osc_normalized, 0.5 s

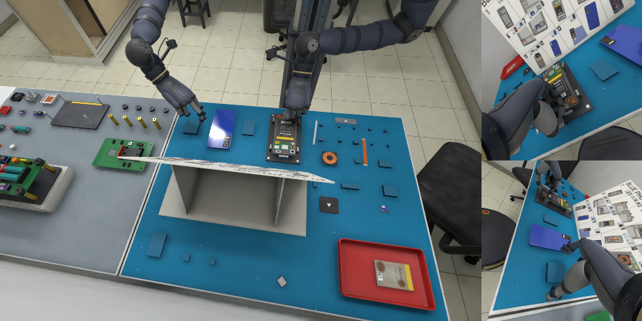R 354 -331 63, 0 1 -100, 29 96 1, 94, tips 15 -8 124, 24 101 126, 6 102 125, -10 40 66, -21 39 60. L 268 -12 28, 1 -7 -100, -99 -12 0, 0, tips 17 -36 106, 19 -54 109, 7 -44 69, -9 -40 61, -21 -39 55. Base. Camera 804 9 649, -46 -18 -87, -27 96 -5

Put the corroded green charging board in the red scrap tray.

[0.000, 0.000, 0.000, 0.000, 0.000, 0.000, -0.97, 0.000, 0.000, 0.000, 0.000, 0.000, 0.000, 0.000, 0.000, 0.000, 0.000, 0.000, 0.000, 0.000, 0.000, 0.000, -0.002, -0.001, 0.110, 0.000, 0.000, 0.000, 1.00, 0.000, 0.000, 0.000, 0.000, 0.000, 0.000, 0.000, 0.000, -0.023, -0.002, -0.002, -0.015, -0.002, -0.007, -0.013, 0.000, 0.000, 0.000]
